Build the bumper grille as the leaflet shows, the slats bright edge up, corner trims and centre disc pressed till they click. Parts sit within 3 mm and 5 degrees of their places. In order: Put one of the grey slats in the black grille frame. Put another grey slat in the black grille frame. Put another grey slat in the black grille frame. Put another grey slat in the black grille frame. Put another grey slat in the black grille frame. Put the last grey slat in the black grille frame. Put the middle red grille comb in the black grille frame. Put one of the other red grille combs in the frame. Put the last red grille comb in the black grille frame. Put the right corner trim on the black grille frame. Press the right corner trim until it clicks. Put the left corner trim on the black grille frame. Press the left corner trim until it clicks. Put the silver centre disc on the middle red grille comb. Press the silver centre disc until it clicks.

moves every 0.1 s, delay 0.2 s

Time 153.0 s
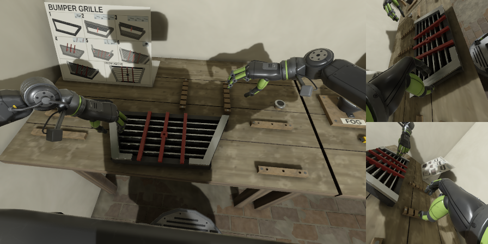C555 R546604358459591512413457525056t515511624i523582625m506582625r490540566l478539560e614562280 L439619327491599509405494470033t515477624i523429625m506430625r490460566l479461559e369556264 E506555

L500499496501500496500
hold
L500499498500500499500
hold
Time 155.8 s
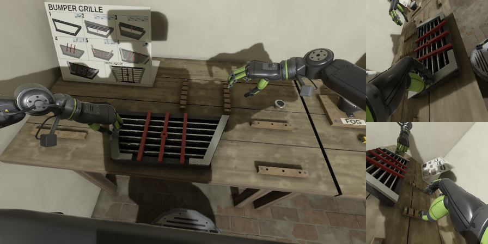C555 R546604359459591512413458525056t515511624i523582625m506582625r490540566l478539560e614562280 L439619325498600509405501470002t515462624i523445625m506445625r490460566l479461560e368554260 E506555

L499506499
L498508499
L497512499
L497515499499501501500i501498500
L496518499i501498501
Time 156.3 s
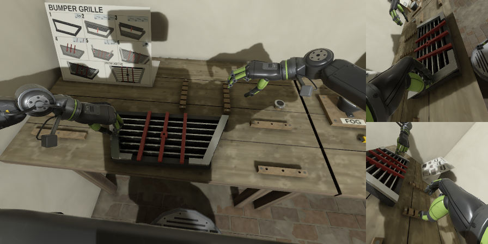C555 R546604359459590512413457525056t515511624i523582625m506582625r490540566l478539560e613562281 L439619325498599510405502470002t515462624i523446625m506445625r490460566l479461560e368554261 E506555

Lt501500501i501498501
L496518499i501498501
Li501497501
hold
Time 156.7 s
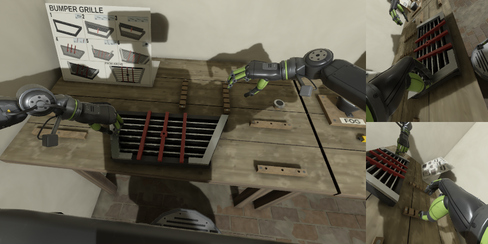C555 R546604359459590512413457525056t515511624i523582625m506582625r490540566l478539560e613562282 L439619326498599510405502470002t515462624i524445625m506445625r490460566l479461560e367555262 E506555

hold
R508501502500499497500 L497510499t500508500i501492501m500494500
R519503503500498494500 L497500499t500515500i501485501m500489500
R531505503501497491500 L497487499t500518501i501484501
R541506501501496488500e501490502 L499473499t500509500i500485500
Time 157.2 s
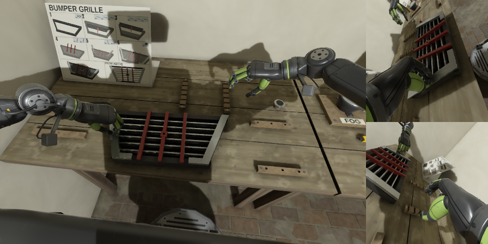C555 R549605359462592512411460524056t515511624i523582625m506582625r490540566l478539560e613561281 L438619325498600509404501470005t515463624i524443625m506442625r490460566l479461560e368554262 E506555

R549505500502495487500e500489503 L501466498t499500500i499499500
R551506500502495486500e499490503 L500468501500500499500t500497500i499505500
R551508502502495485500e497491505 L497476514500502496500t500497500
R549509503501495485500 L493485528500505492500e504506516
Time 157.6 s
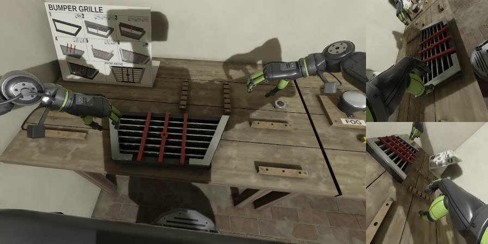C555 R571609360480597512404478516056t515511624i523582625m506582625r490540566l478539560e614557281 L438607325498600509404501470027t515474625i524430626m506434625r490460566l479461560e367551259 E506555

R543510503501496487500 L489493541500507488500
R535513502501496489500 L486499549500507486500
R523517499500497493500 L486502551499508486500
R510517499500499497500 L486501551500508487500
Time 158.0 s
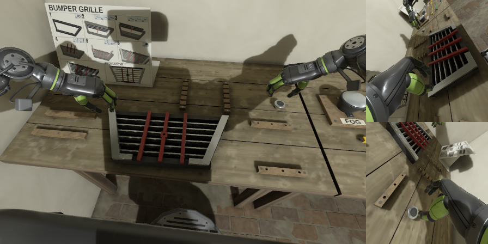C555 R590613362497599514401495510056t515511624i523582625m506582625r490540566l478539560e613555283 L435603339513599508403514478024t515473624i524433626m506434625r490460566l479461560e369554265 E506555

R503511499 L488501546501507488500
L489501540501506489500
R500498498 L491500533500504491500
L492500526500503494500
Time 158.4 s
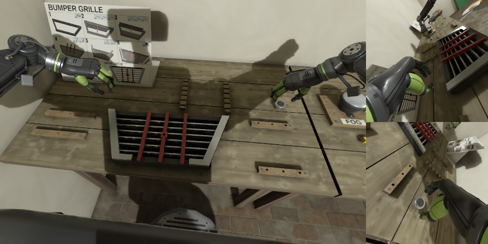C555 R594620362501599514400500508056t515511624i523582625m506582625r490540566l478539560e611558284 L430604360533594505406534489024t515473624i524434626m506434625r490460566l479461560e379564283 E506555

L495500517500502496500
hold
hold
L499499498501500501500
